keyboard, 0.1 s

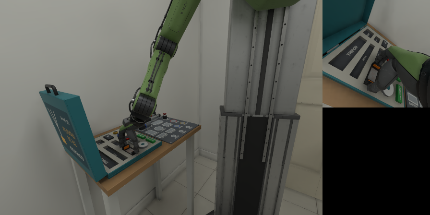R -151 322 549, 1 100 1, -75 0 67, 69, tips 15 5 124, 24 89 125, 7 89 125, -10 42 57. Base. Camera 1159, -2 27 96, 100 6 0

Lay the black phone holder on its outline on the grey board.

> r3 x15
